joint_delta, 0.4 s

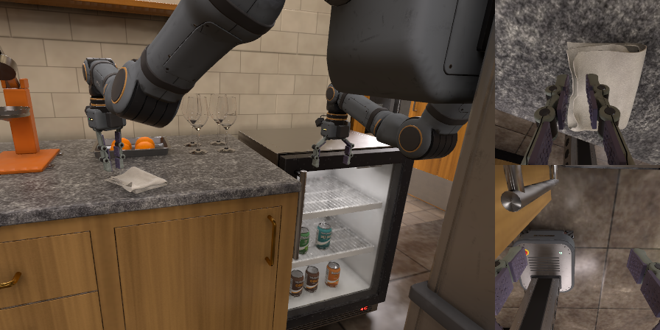R joints 23 0 85 0 -108 0, 532 -216 875, 0 0 -100, 0 -100 0, 106. L joints 41 27 56 22 -100 17, 581 436 916, 0 -3 -100, 52 -85 3, 19. Torso joints 776. Camera -249 369 1159, 89 -34 -30, -34 -94 3

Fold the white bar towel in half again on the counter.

R501500499501500500500 L501488496473509519500
